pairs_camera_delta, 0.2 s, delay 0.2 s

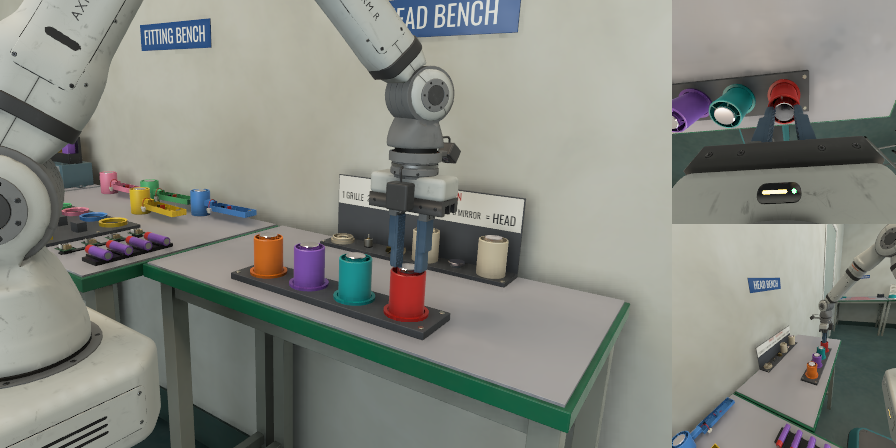R 101 50 731, -3 97 24, 79 16 -59, 28. Camera 315, 2 -97 -24

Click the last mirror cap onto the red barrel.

position x=+0 y=+14 z=+4 grip=-28
